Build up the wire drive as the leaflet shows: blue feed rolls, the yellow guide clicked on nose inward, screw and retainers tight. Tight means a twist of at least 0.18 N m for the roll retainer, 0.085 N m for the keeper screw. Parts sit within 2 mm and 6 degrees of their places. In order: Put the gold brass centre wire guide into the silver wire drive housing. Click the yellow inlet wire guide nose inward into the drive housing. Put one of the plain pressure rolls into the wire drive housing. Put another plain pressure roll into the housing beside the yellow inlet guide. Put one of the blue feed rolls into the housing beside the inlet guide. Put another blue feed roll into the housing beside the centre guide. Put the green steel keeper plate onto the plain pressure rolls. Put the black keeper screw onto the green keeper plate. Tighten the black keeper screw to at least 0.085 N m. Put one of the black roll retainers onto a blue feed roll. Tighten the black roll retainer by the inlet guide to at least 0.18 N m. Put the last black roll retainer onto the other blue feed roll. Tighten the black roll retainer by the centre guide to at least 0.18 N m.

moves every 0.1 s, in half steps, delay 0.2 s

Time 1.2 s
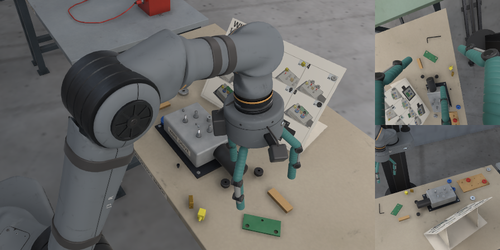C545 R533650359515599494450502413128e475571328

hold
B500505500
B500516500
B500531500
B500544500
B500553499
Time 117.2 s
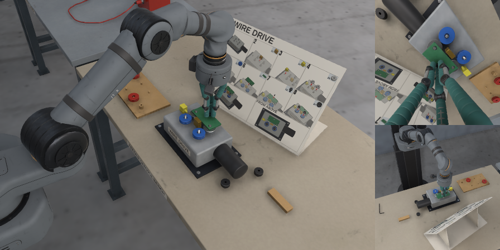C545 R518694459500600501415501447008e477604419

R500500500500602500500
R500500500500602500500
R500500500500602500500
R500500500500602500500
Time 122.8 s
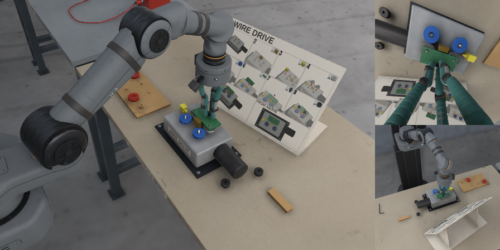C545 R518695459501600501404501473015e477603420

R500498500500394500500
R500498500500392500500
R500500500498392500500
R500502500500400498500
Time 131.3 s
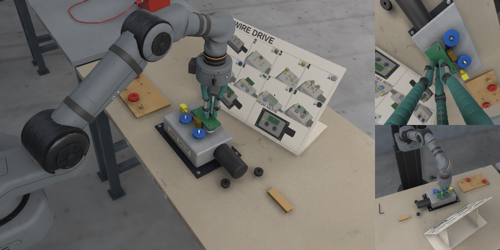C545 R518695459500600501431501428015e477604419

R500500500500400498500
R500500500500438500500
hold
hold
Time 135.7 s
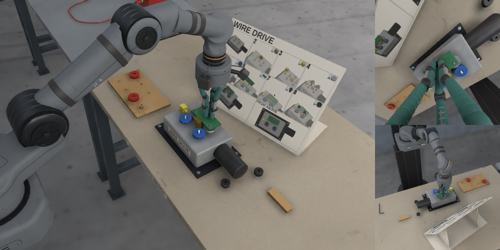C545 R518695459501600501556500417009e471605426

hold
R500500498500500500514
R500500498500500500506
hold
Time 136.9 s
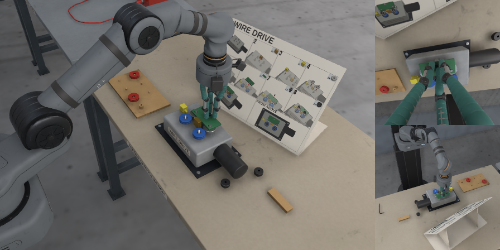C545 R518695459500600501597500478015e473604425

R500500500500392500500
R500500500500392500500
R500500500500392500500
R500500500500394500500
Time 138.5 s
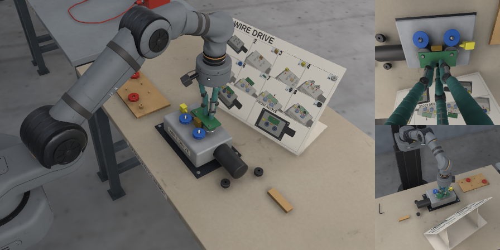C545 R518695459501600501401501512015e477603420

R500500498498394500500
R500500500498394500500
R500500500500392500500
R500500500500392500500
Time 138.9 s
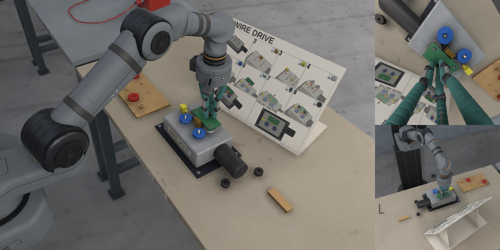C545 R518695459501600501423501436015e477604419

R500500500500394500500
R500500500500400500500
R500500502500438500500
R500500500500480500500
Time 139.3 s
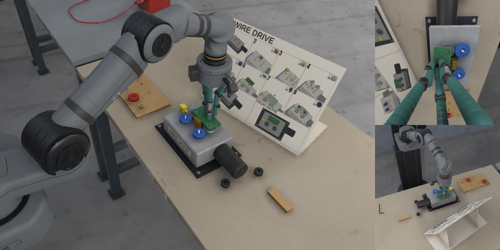C545 R518695459500600501492501400015e478605418

hold
R500500500500500500485
hold
hold
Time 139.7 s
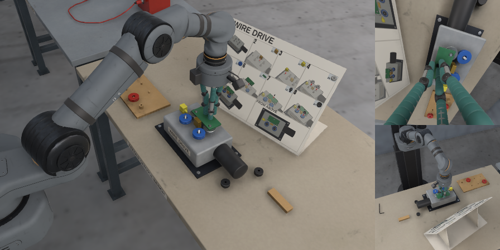C545 R518695459500600501501501400014e478605418

hold
hold
hold
hold
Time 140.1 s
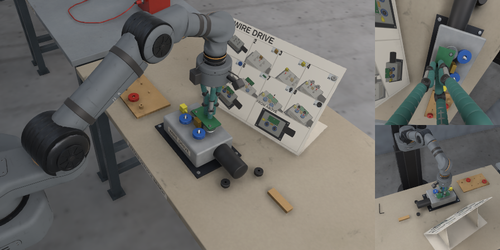C545 R518695459500600501501501400009e478605418

hold
R502500498500546500500
R502500498500590500500
R502500498500606500500
R502500498500608500500
R502500498500608500500
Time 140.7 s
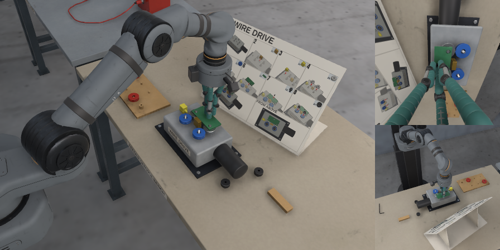C545 R518695459500600501468501405008e478605418

R502500498500608500500
R502500498500608500500
R502500498500608502500
R502500498500608502500
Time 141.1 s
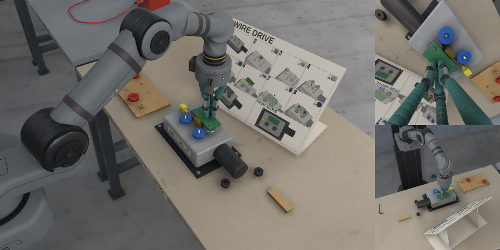C545 R518695459501600501409501458008e477604419

R502500498500608500500
R502500498500606500500
R502500498500606500500
R502500498500608500500
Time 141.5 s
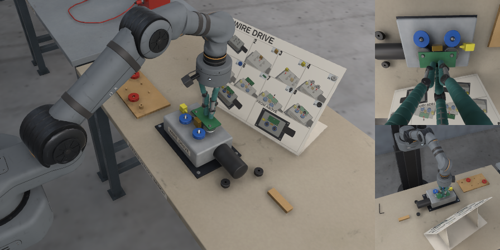C545 R518695459500600501411500546008e476603421

R502500498500608500500
R502500498500606500500e500500500
R502500498500606500500
R502500498500608500500
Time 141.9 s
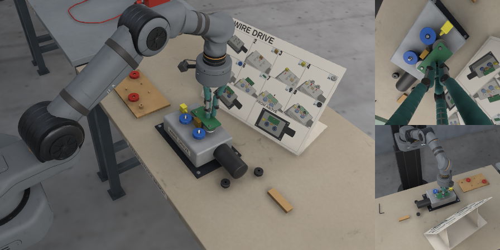C545 R518695459500600501473499596008e476603421

R502500498500608500500
R502500498500608500500
R502500498500608500500
R502500498500608500500
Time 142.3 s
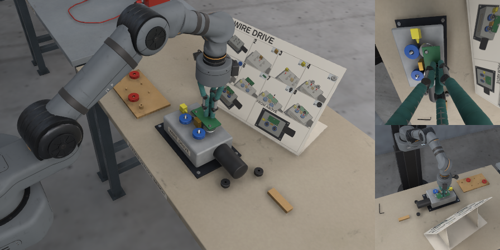C545 R518695459500600501551499586008e475603422

R502500498500606500500
R502500498500606500500
R502500498500608500500
R500500498500608500500
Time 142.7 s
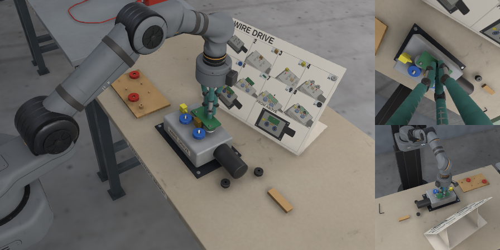C545 R518695459500600501598499522008e473603424

R500500498500608500500
R502500498500606502500
R502500498500600502500
R500500498498562500500
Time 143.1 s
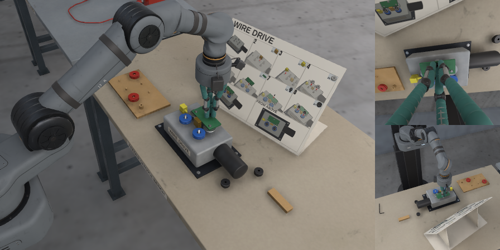C545 R518695459501600502583500444008e472604425

hold
hold
R500500498500500500500
hold
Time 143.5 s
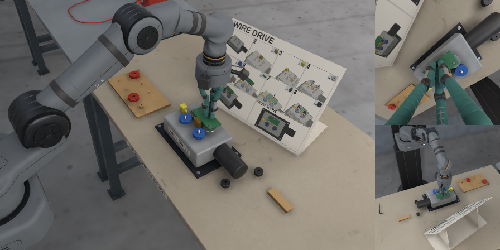C545 R518695459501600501556500417008e471604426

R500500498500498500514
R500500498500498500506
hold
hold
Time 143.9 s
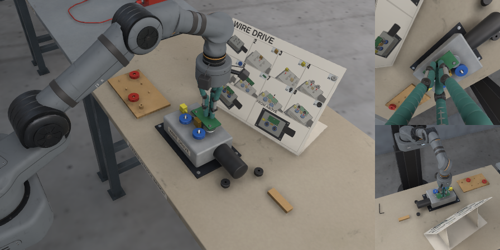C545 R518695459501600501556501417010e472604425

R500500504500492500500
R500498502500456500500
R500500500500418500500
R500500500500400500500
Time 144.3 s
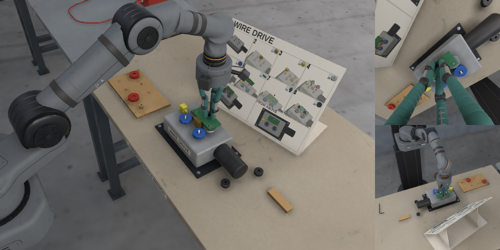C545 R518695459501600501561500421015e472604425

R500500500500396500500
R500500500500394500500
R500500500500396500500
R500500500500396498500
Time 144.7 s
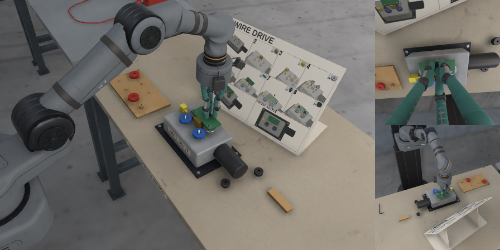C545 R518695459500600501599500484015e473603424

R500500500500398498500
R500500500500396500500
R500500500500396500500
R500500500500398500500
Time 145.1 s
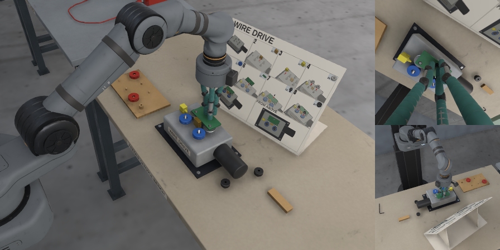C545 R518695459501600501581499559015e474603423

R498498500500396500500
R500498500500396500500
R500500500500398500500
R500500500500396500500
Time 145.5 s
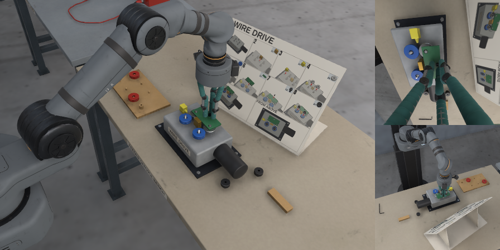C545 R518695459501600501515499599015e475602421

R500500500500396500500
R500500500500396500500
R500500500498398500500
R500500500498396500500
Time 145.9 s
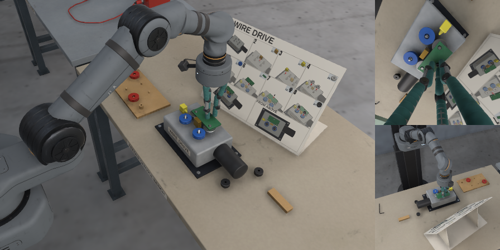C545 R518695459501600501441499581015e476603420

R500500500500396500500
R500502498500396500500
R500500500500396500500
R500500500500396500500
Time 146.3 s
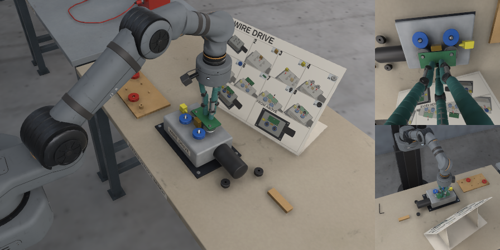C545 R518695459501600501401500515015e477604419

R500500500500398500500
R500500500500398500500
R500500500500396500500
R502500500500396498500
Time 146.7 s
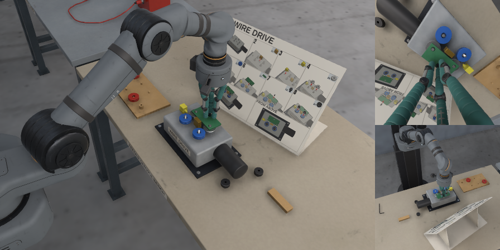C545 R518695459500600501414501449015e477604419

R502500500500404498500
R500500500500440500500
R500500500500478500500
hold
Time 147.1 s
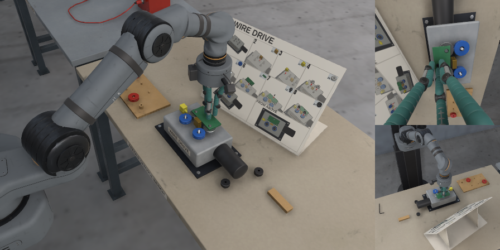C545 R518695459501600501479501402015e478605418

R498500502500500500485
hold
R500500500
hold
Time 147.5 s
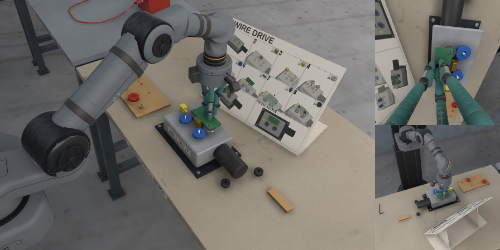C545 R518695459500600501483501401010e478605418

hold
hold
R502500498500544500500
R502500498500588500500
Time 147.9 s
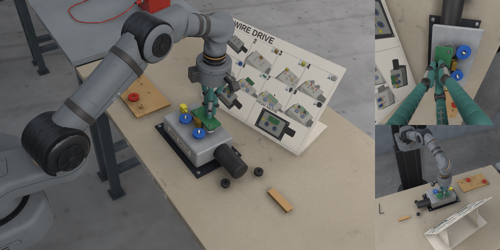C545 R518695459500600501483501401009e478605418

R502500498500604500500
R502500498500604502500
R502500498500604502500
R502500498500604500500
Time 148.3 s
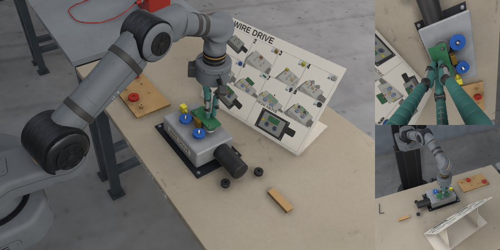C545 R518695459501600501429501430009e477604419

R502500498500604500500
R502500498500604500500
R502500498500604500500
R502500498500602500500
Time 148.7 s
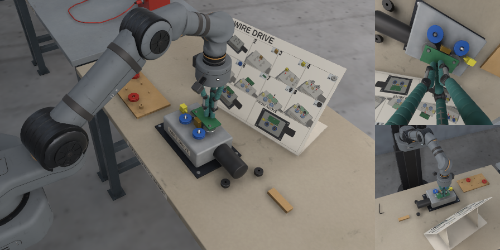C545 R518695459501600501400501491008e477604419

R502498498500602500500
R502498498500604500500
R502498498500604500500
R502498498500604500500
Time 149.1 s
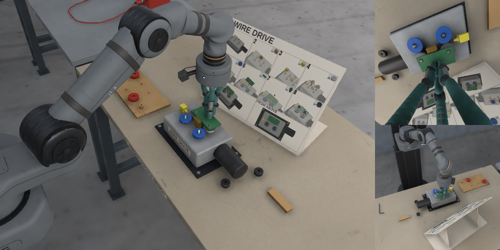C545 R518695459500600501430500571007e476603421

R502498498500604500500
R502498498500604500500
R502498498500604500500
R502498498500604500500
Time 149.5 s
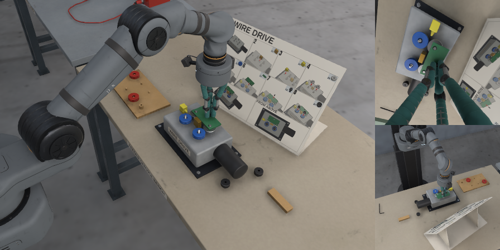C545 R518695459500600501491499600007e475603422

R502498498500604500500
R502500498500604500500
R502500498500604500500
R502500498500604500500e498498502
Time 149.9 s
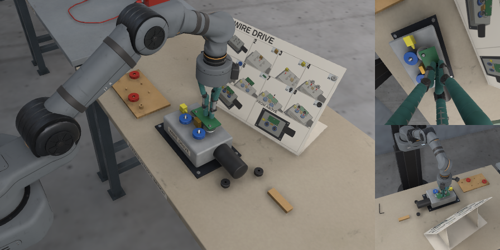C545 R518695459500600501571499570009e474603423

R502500498498606500500
R500500498498606500500
R500500498500606500500
R500500498500604500500
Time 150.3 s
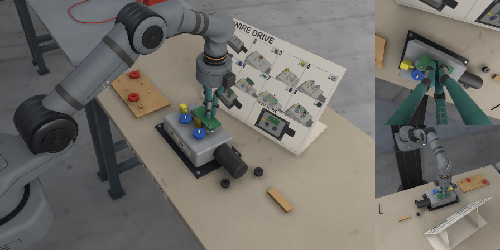C545 R518695459500600501600500509008e474603424

R500500498500604500500
R500500498498598500500
R500500498498562500500
hold
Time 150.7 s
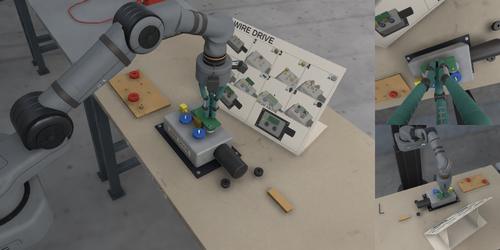C545 R518695459501600502571501429008e472604425

R502500498500504500500
hold
R502500498500500500514
R502500498500498500507
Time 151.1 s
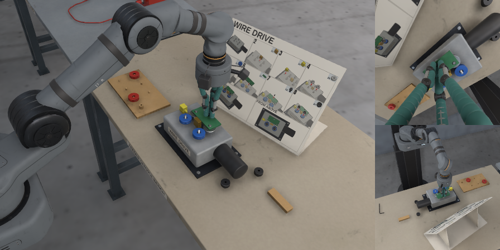C545 R518695459501600501556501417007e472604426

hold
hold
R498500504500500500500
hold
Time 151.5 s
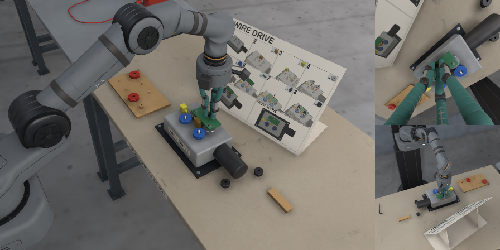C545 R519695458500600501557501418015e472604425

hold
hold
R500500500500454500500
R500500500500408500500
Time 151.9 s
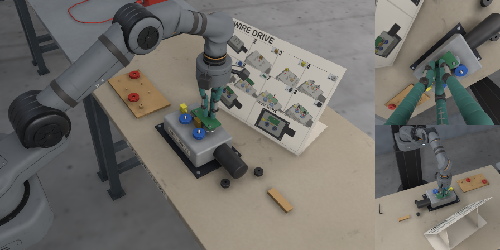C545 R518695459501600501557500418015e472604426

R500500500500390500500
R500500500500390500500
R500500500500390500500
R500500500500390500500
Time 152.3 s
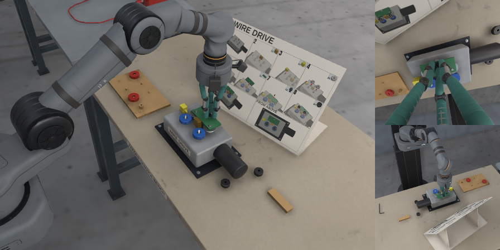C545 R518695459500600501595500469015e473604425

R500500498500392500500
R500500498500392500500
R500500500500392500500
R500500502500398500500
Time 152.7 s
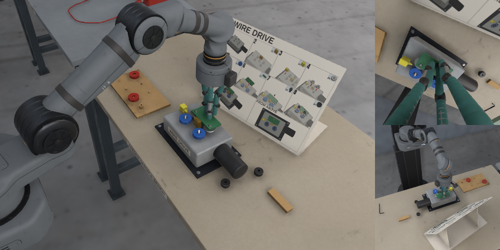C545 R518695459500600500592499540015e474603424

R500500500502436500500
R500500500502478500500
hold
hold
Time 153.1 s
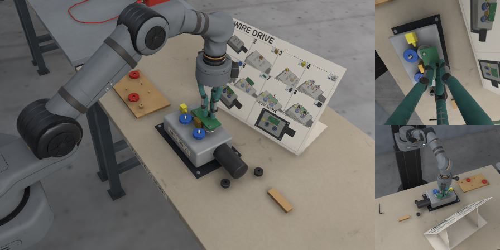C545 R518695459501600501545499589015e475602422

R500500500
hold
R502484496500498500500
R506456492500496500500
R520450478500488500537
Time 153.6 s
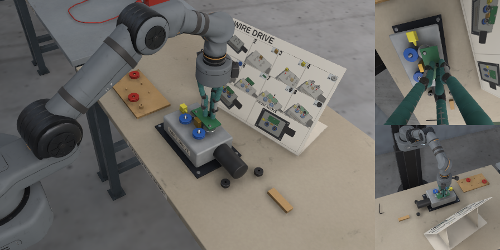C545 R518695459500600501544499590015e475602422

R537476457498476500500
R551502443498470502500
R553514439500468502500
R551516439500466500500
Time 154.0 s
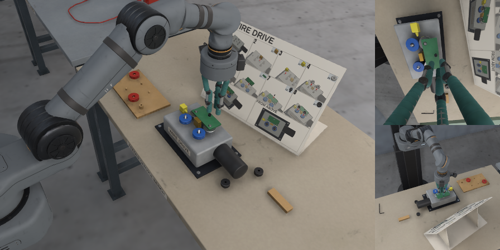C545 R523687454501600501535499594021e477601418

R549516439500466500500
R551518439500466500500
R555520439500466500500
R553520441500466500500
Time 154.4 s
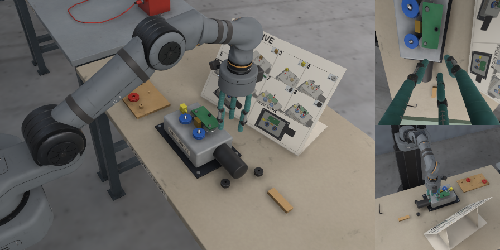C545 R534690441500600501510499599052e485605410

R551520441500466498500
R549522443500468498500
R545524447500470500500
R537528459500474500500
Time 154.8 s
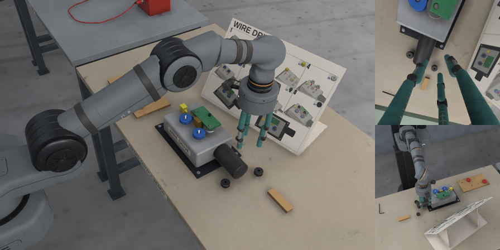C545 R546695428500600501484499599052e493613402

R524532476500480500500
R512526490498488498500
R504514498
R500504502500500500500
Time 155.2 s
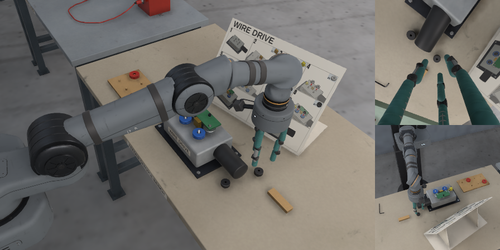C545 R554702419499600500464499593052e500626397

hold
hold
hold
R500500500
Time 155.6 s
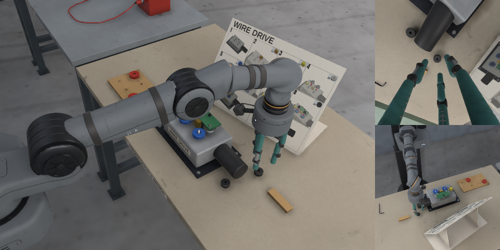C545 R554702419500600500463500593052e500627397

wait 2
R500524500
R500546500
R500550500
R500544500
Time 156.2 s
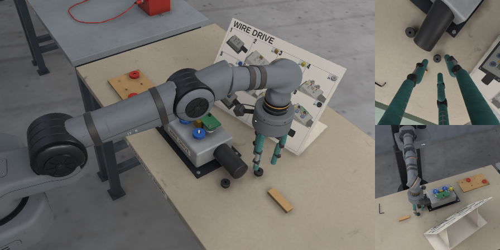C545 R554706419500600500463500593052e500628397

R500532500
R502520500
R502510500
hold
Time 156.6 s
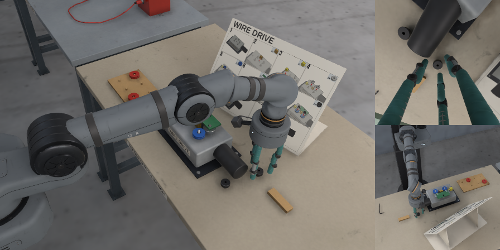C545 R554714418499600500463500593052e500631397

hold
R500498500500500500465
hold
hold
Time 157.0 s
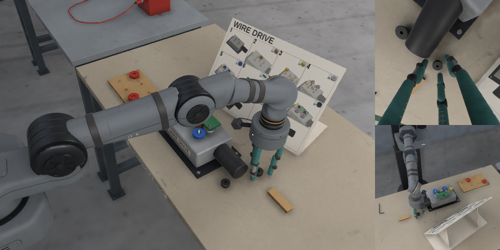C545 R554715418500600500463500593052e500631397

hold
hold
hold
hold
